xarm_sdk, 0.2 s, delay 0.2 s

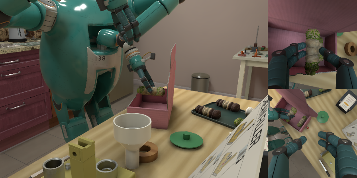R 457 -182 336, 15 37 -92, 93 -38 0, 28, tips 0 -23 145, 12 22 146, -12 22 146. L 378 19 113, 58 3 -81, 48 -82 32, 31, tips 0 25 145, 12 -23 146, -12 -23 146. Base. Camera 959 -701 403, -65 70 -30, 73 68 0
right.set_servo_cartesian([457.4, -182.4, 335.7, 179.8, -23.6, 68.0])
right.set_gripper_position(186)
right.move_thumb(0.0, -22.9, 145.4)
right.move_index(11.5, 21.8, 146.5)
right.move_middle(-11.5, 21.8, 146.5)
left.set_servo_cartesian([378.3, 19.5, 113.0, 158.5, -29.3, 41.5])
left.set_gripper_position(208)
left.move_thumb(0.0, 24.9, 145.2)
left.move_index(11.5, -23.1, 146.2)
left.move_middle(-11.5, -22.9, 146.4)
base.move(0.0, 0.0, 0.0)

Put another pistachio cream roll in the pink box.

right.set_servo_cartesian([457.4, -182.2, 335.5, 179.8, -23.6, 67.9])
right.move_thumb(0.0, -23.5, 145.3)
right.move_index(11.5, 21.6, 146.2)
right.move_middle(-11.5, 21.6, 146.2)
left.set_servo_cartesian([379.5, 20.5, 105.8, 158.6, -29.3, 41.4])
left.set_gripper_position(107)
left.move_thumb(0.0, 21.9, 145.2)
left.move_index(11.5, -21.4, 145.3)
left.move_middle(-11.5, -20.0, 145.4)
